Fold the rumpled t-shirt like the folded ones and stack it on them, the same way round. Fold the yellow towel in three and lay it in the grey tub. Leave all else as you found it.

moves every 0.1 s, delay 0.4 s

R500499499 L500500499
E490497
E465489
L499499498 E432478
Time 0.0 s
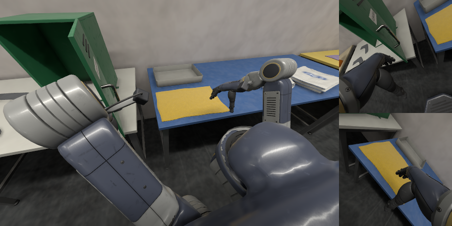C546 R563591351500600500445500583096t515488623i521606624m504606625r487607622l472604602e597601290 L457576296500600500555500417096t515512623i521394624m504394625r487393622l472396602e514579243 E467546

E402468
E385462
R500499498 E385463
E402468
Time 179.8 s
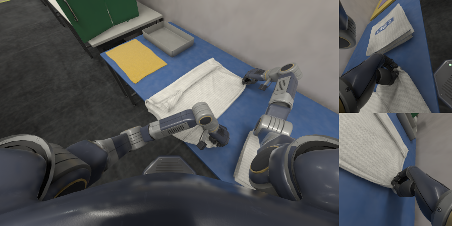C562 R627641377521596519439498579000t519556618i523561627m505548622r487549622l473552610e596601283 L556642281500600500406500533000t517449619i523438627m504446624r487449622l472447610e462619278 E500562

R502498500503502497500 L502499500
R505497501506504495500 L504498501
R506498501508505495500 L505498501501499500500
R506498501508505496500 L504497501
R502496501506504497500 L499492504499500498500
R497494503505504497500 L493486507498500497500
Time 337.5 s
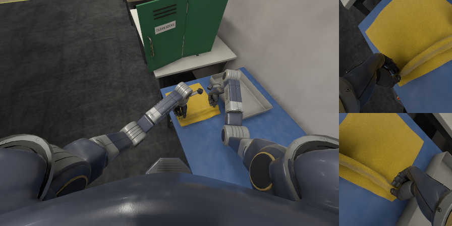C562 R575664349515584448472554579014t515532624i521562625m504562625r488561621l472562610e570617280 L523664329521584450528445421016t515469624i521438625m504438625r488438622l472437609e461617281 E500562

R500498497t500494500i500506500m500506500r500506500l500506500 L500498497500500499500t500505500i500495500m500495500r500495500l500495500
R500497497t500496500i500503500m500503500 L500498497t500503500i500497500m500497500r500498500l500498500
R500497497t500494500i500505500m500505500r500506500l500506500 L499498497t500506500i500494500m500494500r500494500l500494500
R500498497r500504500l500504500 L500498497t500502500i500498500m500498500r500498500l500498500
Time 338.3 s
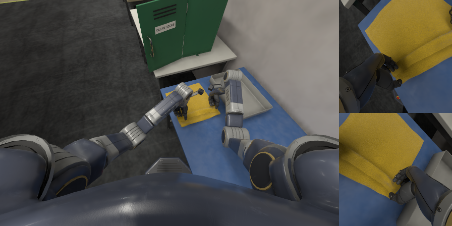C562 R576663347515584448472554579038t515520624i521573625m504573625r488574621l472576610e570618279 L524663327522584450528445421037t515479625i521427626m504427625r488427622l472425609e461618280 E500562

R500498497t500494500i500506500m500506500r500506500l500506500 Lt501507500i500493500m500493500r500493500l501494500
R500498497t500497500i500503500m500503500r500503500l500503500 L499498497501500500500t501503500i500498500m500498500r500498500l500498500
R500498497t500494500i500506500m500506500r500506500l500504501 L500498497t500508500i500493500m500493500r500493500l500494500
R500498497t500497500i500503500m500503500r500503500l500502500 L500498497t500503500i500497500m500497500r500497500l500498500
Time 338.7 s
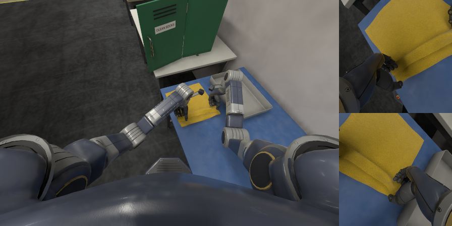C562 R576662346515584448472554579050t515515624i521579625m504579625r488580621l472582609e570619278 L524662326522584450528445421048t514484625i521422626m504422626r488421622l472419610e461618280 E500562

R500498497t500494500i500506500m500506500r500506500l500505499 L500498497t500507500i500493500m500493500r500493500l501497500
R500497497t501497500i500503500m500503500r500503500l500503499 L500498497t500503500i500496500m500497500r500496500l500497499
R500497497t501494500i500506500m500506500r500506500l500504499 L500498497t500507500i500493500m500493500r500493500l500494498
R499498497 L500498497l500495498
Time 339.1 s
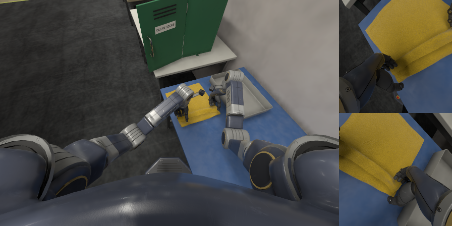C562 R576662345515584448472554579061t514509624i521585625m504585625r487586621l472587609e570619278 L525662325522584450528446421060t515491625i521416626m504416626r488415622l472413610e461618279 E500562

Rt500496500l500502500 Ll500496499
hold
Rl500502499
hold
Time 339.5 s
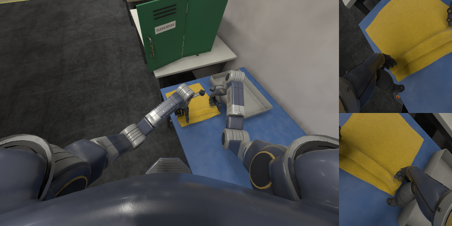C562 R577661344515584448472554579073t515503624i521591625m504591625r487592621l472592608e570619277 L525661324522584450528446421074t515497625i521409626m504409626r488408622l473407608e461619279 E500562

hold
R500499498502500501500t500504500i500499500m500499500r500498500l499500500 L500500498503500500500i500499500r500503500l500502501
R500499497505500502500t500511500i500496500m500497500r500495500l499498501 L500499498505500501500t500495500i500502500m500502500r500505500l500505502
R499499496506500503500t500503500i500499500m500499500 L500499498506500501500t500498500m500503500r500502500l500501501
R499499497506501503500t500508500i500495500m500497500r500494500l500497500 L500500498506500501500t500497500i500504500m500505500r500504500l500504501
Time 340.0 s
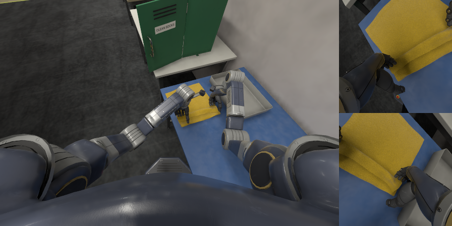C562 R576661344515584448472554579075t515502624i521591625m504592625r487592621l473591609e570619277 L525661324522584450528446421075t515498625i521408626m504408626r488408622l472406607e461619279 E500562

R499500497506501503500t500501500i500497500m500497500r500497500l500499500 L500500498506499501500t500497500i500504500m500505500r500504500l500504500
R499500497506500503500t500504500i500495500m500495500r500495500l500497500 L500499498507499501500m500505500l500503500
R499499497506500503500i500495500m500495500l500497500 L499500498507500501500t500497500i500504500m500505500r500505500
R499499496505500502500t500504500i500495500m500495500r500495500l500496500 L499500499506500501500t500493500i500504500m500505500r500505500e497501500
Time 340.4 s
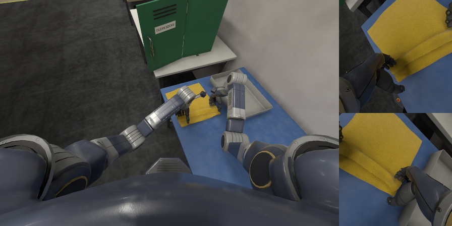C562 R576661344512588454470548583066t515508624i521589625m504590625r487587621l472589609e569622273 L525661324521588457529452417071t515496625i521410626m504410626r488411622l472410609e461620277 E500562

R499500497505500502500i500495500m500495500l500497500 L500500499506499502500t500497500i500504500m500505500r500505500l499497498
R499500497506501503500t500504500i500495500m500495500r500495500l500497500 L500499499506499502500t500494500i500504500m500505500r500505500l499501498
R499499497506501503500t500504500i500495500m500495500l500497500 L500500498506500501500i500505500m500505500r500504500l499492498
R499499496506500503500t500504500i500495500m500495500r500495500l500497500 L500500498506500501500t500493500m500506500r500505500
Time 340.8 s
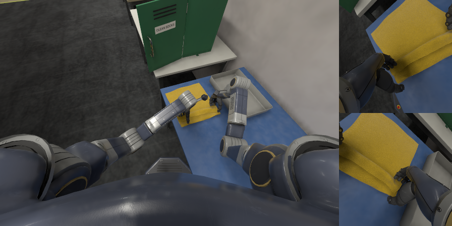C562 R576661343507592462469539587057t515512624i521583625m504584625r487582621l473584610e568624268 L526662324519592466530461413062t515492625i521415626m504416626r488417622l474417611e459621275 E500562

R499500497506500503500t500504500i500496500m500495500l500497500 L500500498506500501500t500496500i500505500r500504500
R499500497505500502500t500504500i500495500m500495500r500495500l500497500 L500500498506500501500t500496500i500505500m500506500r500505500
R499499497505500502500t500504500i500496500m500495500l500497500 L500500498507500501500t500496500i500506500
R499500497506501503500t500504500i500496500m500495500r500496500l500497500 L500500498507499502500t500496500i500506500m500504500r500504500
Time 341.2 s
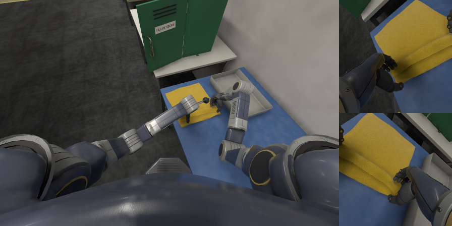C562 R576662342503595470468529590046t515516624i521577625m504578625r488577621l473580610e566626263 L526662324517595474532470410050t515486625i521420626m504423626r488423622l472413610e459622274 E500562

R499502496508500503500t500504500l500497500 L500502497508499503500t500495500i500505500
R500504495509500503500i500497500m500499500r500497500l500494500 L500504496509500503500t500495500i500505500m500503500r500503500
R501504495510500504500t501510498i500494499m500498499 L500504495510500503500t500495500
R501504495511500504500t500501500i500499500m500499500r500497500 L501504495511500503500t500495499i500504499m500503499r500503500
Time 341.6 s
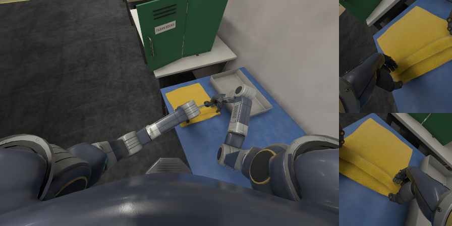C562 R576662342498598479467519593035t515522624i521571625m504571625r488571621l473576610e564627259 L526662324515598485533481408037t515480625i521427626m504430626r488428622l472409609e458623272 E500562

R500504495511500504500t500504499i500497499m500498500l500498500 L501505495511500503500i500502500m500502500l500503501
R501504495510500503500t499499501i500499501m500498501r500497500l500497500 L500505495510500504500t500495498i500504499m500502499r500503500l500512500
R501505495510500503500t500501500i500499500m499500500 L500505495510500504500t500499500i500502500m500502500l500507501
R500505496510500503500t500508498i500496499m500498499 L500505496510500503500t500497499i500502499l500507499
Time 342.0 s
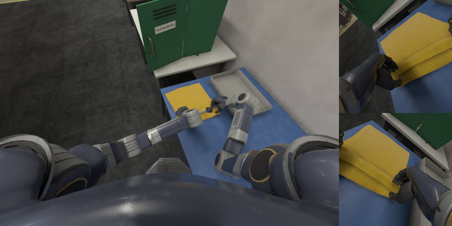C562 R576664341493599492466505594025t516528624i521566625m504569625r488569621l473571610e560629252 L526664323510599498534495406028t515475625i521432626m504432626r488431622l472409609e458624269 E500562

R500506497506500502500t500501500i500498500m500499500 L500506497506500502500t501490498i500505499m500503499l500510499
R499506498t500507499i500495499m500497500 L499506498t500500501i500500501m499500500l500501499
R499506499t500497502i500502501 L499506500t500499500i500501500m500501500l500505500
R499506500t500503500i500498500 L499507500t500493498i500505499m500503500l500508500
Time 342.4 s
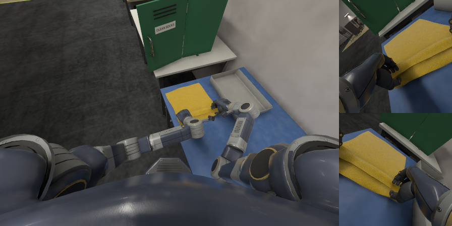C562 R576666340488599508466488593023t515528624i521565625m504568625r488566621l473568610e556630246 L527666322504599514533512407021t515471624i521436625m504435625r488434622l472418610e458625267 E500562

R499506499t500496501i500503501 L500506499t499503501i500498500m500499501
R499506499 L499506498i500497501l500506500
R499506499 L499506499
R499506499 L499506499
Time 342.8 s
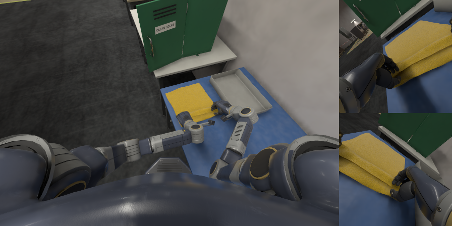C562 R576669340487598511466485593017t515532624i521563625m504565625r488565621l473568610e556630245 L527669322503598517533515407016t516468623i521437625m504436625r488434622l472425609e458625266 E500562

L499504499t500503501
Lt500504501
Rm500500501 Lt501505501
Rt499498501
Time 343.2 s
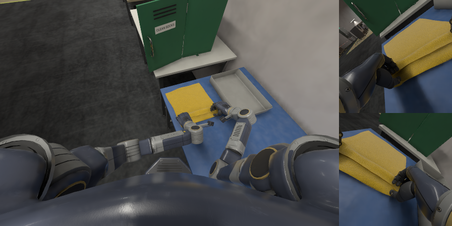C562 R576672340487598511466485593019t515530624i521564626m504564625r488565621l473568610e556630245 L527672322503598517533515407018t515468624i521436625m504436626r488435622l472433609e458625266 E500562

Rt499495501i500503500m500503501r500502500l499502500 Lt501508501i500497500m500497500r500498500l500497500
R499501501498500500500t499495500i500504499m500504500 L499502501498500500500t501509501i500496500r500497500
R498501503497500499500t499494500i500505500m501505500r500503500l500502500 L499503502497500499500t501510501i500495500m500495500r500496500l500497500
R498501503497500499500t500492500i500506500m501507500r500504500l500503500 L498503502497500499500t501512501i500494500m500494500r499494500l500497500
R498501503497500499500t500492500i500507500m500508500r500505500l500504500 L498503502497500499500t501512500i500494500m500493500r499494500l500497500
R498501503497500499500t500490500i500508500m500509501r500507500l500505500 L498503502497500499500t501515500i500493500m500492500r499493499l500496500
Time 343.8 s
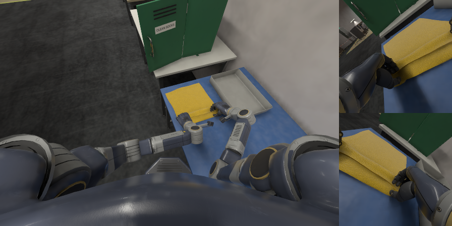C562 R577673340487598511467485593021t515529625i521565625m504565625r488566621l473569610e556630246 L527672322503598517533515407020t515469624i521435625m504435625r488434622l472432609e458625267 E500562

R498501502t500490500i500508500m500509501r500508500l500505500 L498503502t501515500i500493500m500492500r500493499l500496500
R498501502499500500500t500490500i500507500m500509501r500508501l500504500 L498503502498500500500t501516500i499492499m500492500r500493500l500495500
R498500502499500500500t500490500i500508500m500510501r500509500l500505500 L498503501t501517500i499492499m500490500r501492500l500494500
R498500503t500499500r500507500 L498503501499500500500i500493500m500492501r501493500
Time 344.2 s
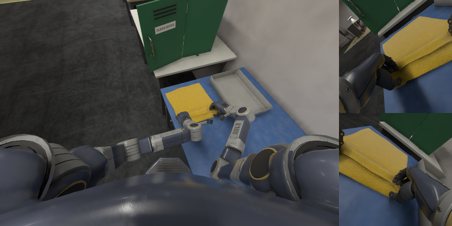C562 R576673342488599506466490594036t515522624i521573625m504572625r488571621l472573610e558630248 L526673324505599512534510406034t515476624i521428625m504428624r487427621l472427609e458625267 E500562

R498501503499500500500t501500500i500506500m499508500r500508500l500505499 L498503501t500516500i500493500m500491501r500493500l500495500
R498500502t500502500m499505500 L498503501499500500500t499508501i500498501m500495501r500500501l500499500
R499500502499500499500t500498500i500505500m499506499r500506500l500505500 L498503501t499500500i500502500m500499500r500504501l500502500
R499500502m500504500 L498503500499500500500t499500501i500502501r500503501l500499500
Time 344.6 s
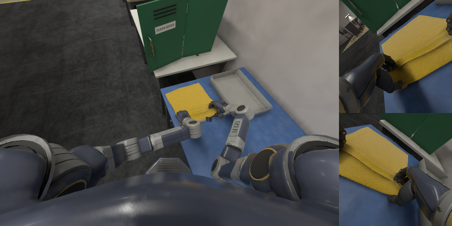C562 R575673342489599505466491594055t515511624i521581625m504581625r488580621l473578610e558630249 L526673325505599511534509406050t516485623i520420624m504420624r487420621l472421609e458625268 E500562

R499500503499500500500t500496500i500505500m500505500r500505500l500504500 L498503501499500500500t499495500i500503500m500502500r500504500l501500500
R498500503499500500500l500503500 L497503502499500500500t499497500i500501500m500500501r500501500l500498500
R498500503t500495500i500505500m500504500r499505500 L497503502t499501500i501497500m500498500r500496500l500495500
R498500502i500503500 L497503502499500500500t499506500i501493500m500495500r500492500l501494500
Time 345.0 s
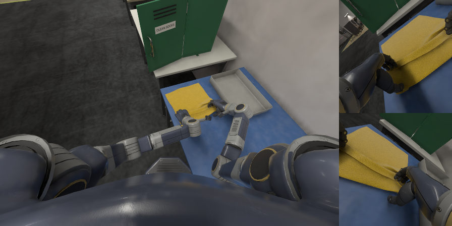C562 R575673344489599504466493594060t515512624i521586625m504587625r488587621l472584609e559629250 L526673326506599510533507406057t516489624i520418625m504416625r488419622l472420609e458625268 E500562

R498500502499500499500t500495500i500505500m499504500r499505500l500502499 L497503503t499504500i500495500m500497500r500494500l500495500
R498500503l500503499 L497503503t499509500i500491500m500492501r500491500l501496500
R499500503499500500500t500495500i500505500m499505500r500505500l500504499 L497503502t498506500i500494500m500495501r500495500l500497500
R499500503 L497503502t498512500i500488500m500489501r500489499l500495498
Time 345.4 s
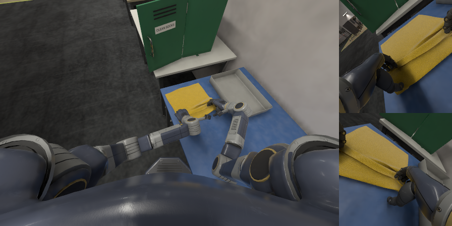C562 R574673345489599503466493594069t515507624i521591625m504591625r487591621l472588609e559629251 L525673327506599509533506406056t516489624i521418625m504417625r488418622l472416609e458625268 E500562

R499500502t500495500i500505500m500505501r501505499l500504498 L497503502499500500500t498509500i500494500m500492501r500494499l500497499
R499501502t500496500i500504500l500504498 L497503502t498515499i500490499m500486500r500489499l500493497
R499500503t500495500i500505499m500505500r500505499l500506498 L498503501i500498500
R498500503i499504499m499505500r500504500 L498503501t497516497i500498500m500489498r499490499l499493497
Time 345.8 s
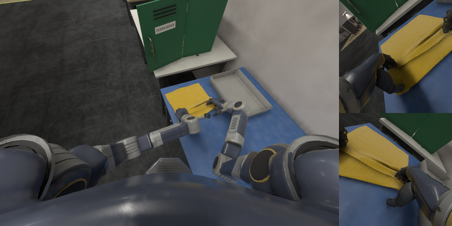C562 R574673346490599502466494594079t515502624i521596625m504596625r487596622l472592608e560629252 L525673329506599508533506406068t516494624i521409625m504412625r488409622l473410609e458624269 E500562

R499500502499500499500t500495500i499506499m499507500r500505500l500504498 L497503501t497515496i500498500m500496499r499494500l499493497
R499500502r500501501 L497502500500500500500i500497500m500501500r500499501
R499500502t500496500i500504500m499507500r500501501l499504498 L498502500t497510496i500496500m500501501r500500501l499495497
R499500502499501500500t500497500i500503499m498506500r499502501l499505498 L498501501t496506497i500497500l500497498
